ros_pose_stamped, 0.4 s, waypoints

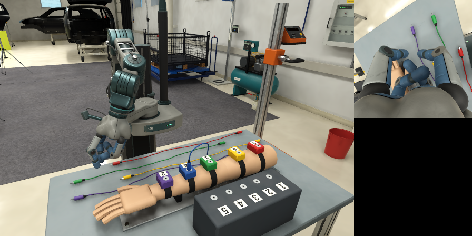R 533 -289 127, 9 -35 -93, -32 88 -36, 0, tips 0 -29 158, 28 0 158, 0 -16 129, 24 0 98. Base. Camera 1150 -339 552, -81 40 -42, 44 90 1
pose: {position: {x: 0.5333, y: -0.2894, z: 0.1270}, orientation: {x: -0.168, y: 0.968, z: -0.184, w: 0.015}}
gripper: {position: 0.0000}
thumb: {thumb_x: 0.0000, thumb_y: -0.0286, thumb_z: 0.1578}
index: {index_x: 0.0280, index_y: 0.0000, index_z: 0.1577}
middle: {middle_x: 0.0000, middle_y: -0.0161, middle_z: 0.1287}
ring: {ring_x: 0.0235, ring_y: 0.0000, ring_z: 0.0979}
base: {forward: 0.0000, left: 0.0000, turn_left: 0.000}

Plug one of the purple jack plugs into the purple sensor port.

pose: {position: {x: 0.5193, y: -0.3524, z: 0.0679}, orientation: {x: -0.313, y: 0.885, z: -0.323, w: -0.119}}
thumb: {thumb_x: 0.0000, thumb_y: -0.0289, thumb_z: 0.1576}
index: {index_x: 0.0282, index_y: 0.0000, index_z: 0.1575}
middle: {middle_x: 0.0000, middle_y: -0.0177, middle_z: 0.1267}
ring: {ring_x: 0.0235, ring_y: 0.0000, ring_z: 0.0994}
